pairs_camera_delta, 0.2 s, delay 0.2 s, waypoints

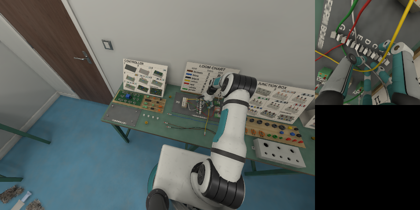R 427 -19 1053, 0 55 83, 62 -65 43, 17, tips 0 -15 147, 53 -17 147, 9 13 146, -11 15 147, -52 -17 146. Base. Camera 1760, 0 -55 -83

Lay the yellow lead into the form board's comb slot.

position x=-6 y=-29 z=-42 rotation rx=-0.1 ry=+0.0 rz=+0.0 grip=+1 thumb thumb_x=+0 thumb_y=-1 thumb_z=+0 index index_x=+0 index_y=+0 index_z=+0 middle middle_x=+0 middle_y=+0 middle_z=+0 ring ring_x=+0 ring_y=+0 ring_z=+0 little little_x=-1 little_y=+0 little_z=+1 | base forward=+0 left=+1 turn_left=+0.0
